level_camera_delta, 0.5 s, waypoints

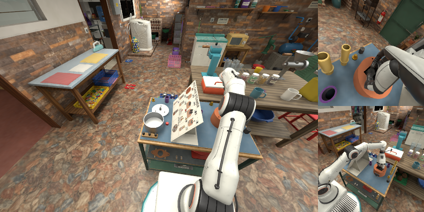R 548 621 552, 10 99 7, 24 4 -97, 13, tips 25 42 155, 25 88 156, 9 64 89, -14 61 80, -31 60 72. Base. Camera 730, 0 71 71, 100 0 0

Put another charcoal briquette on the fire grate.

R501485500500499500514t499491500i499512500m500499507r500498505l501498504 B500500500
